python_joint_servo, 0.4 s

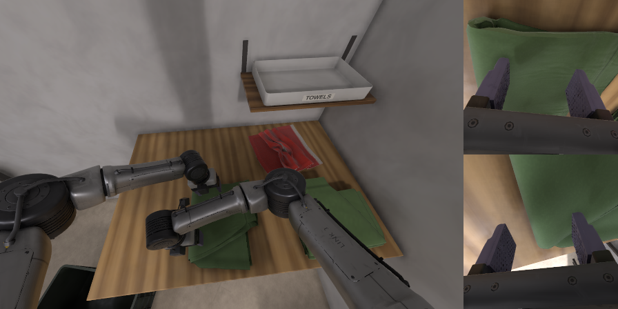R joints 71 -3 -97 95 73 -96 104, 365 105 52, -1 -19 -98, -9 -98 19, 70. L joints 89 18 -112 88 95 -57 -117, 534 18 65, -2 -19 -98, -8 -98 19, 71. Torso joints 285. Base. Camera 233 -14 667, 59 -11 -80, -19 -98 0
right.servo_j([1.233, -0.047, -1.694, 1.652, 1.270, -1.684, 1.820])
right.gripper.move(0.070)
left.servo_j([1.546, 0.312, -1.962, 1.528, 1.658, -0.998, -2.045])
left.gripper.move(0.071)
torso.move(0.285)
base.move(0.000, 0.000, 0.000)

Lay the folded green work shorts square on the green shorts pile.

right.servo_j([1.232, -0.046, -1.693, 1.653, 1.269, -1.682, 1.820])
left.servo_j([1.546, 0.330, -1.963, 1.537, 1.656, -1.000, -2.053])
